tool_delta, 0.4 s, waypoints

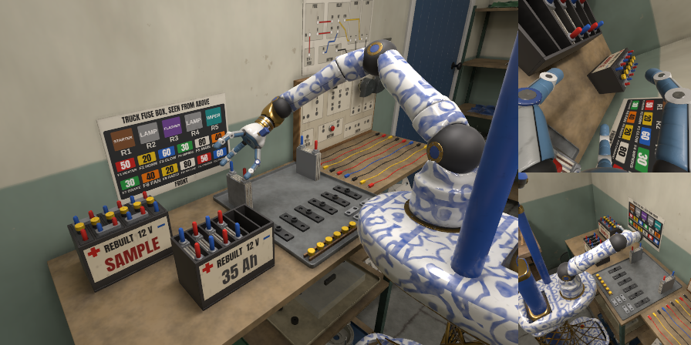R -108 408 905, -67 50 -56, -74 -45 49, 129, tips 0 -73 146, 62 36 147, -63 36 147. Base. Camera 666, -2 45 90, 100 4 0

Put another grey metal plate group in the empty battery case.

R421546444499500502501i500500500m500500500 B500500500
